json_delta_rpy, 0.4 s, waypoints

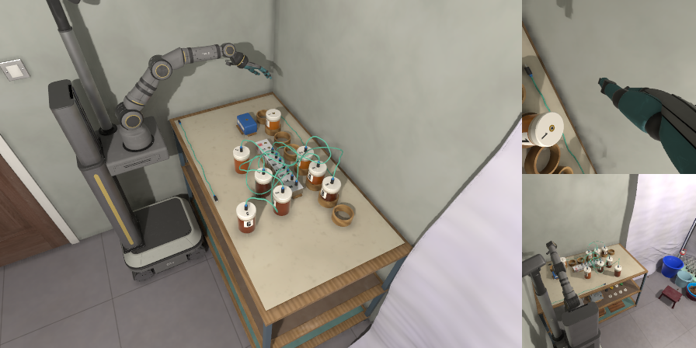R 686 -45 312, 12 -42 -90, 99 8 9, 17, tips 57 74 72, 26 100 98, 5 107 103. Base. Camera 69 -1351 1187, 30 61 -73, 90 -43 0

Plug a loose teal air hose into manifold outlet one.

{"arm": {"position": {"x": -0.2, "y": -0.2, "z": -104.2}, "thumb": {"thumb_x": 0.1, "thumb_y": 0.0, "thumb_z": -0.1}, "index": {"index_x": 0.1, "index_y": 0.2, "index_z": -0.1}, "middle": {"middle_x": -0.1, "middle_y": 0.2, "middle_z": -0.1}}}
